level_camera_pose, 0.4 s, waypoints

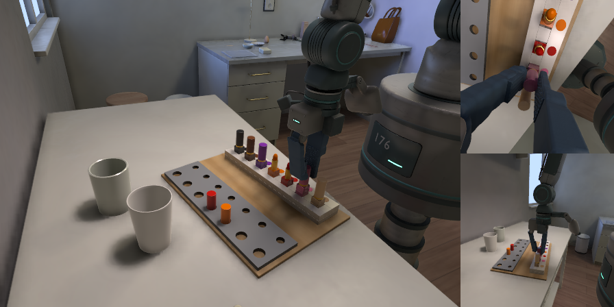R 170 336 524, 0 100 0, 80 0 60, 18. Base. Camera 419, 1 50 87, 100 -3 0
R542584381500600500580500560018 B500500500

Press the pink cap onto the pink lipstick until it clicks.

R542586381500600500580500560000
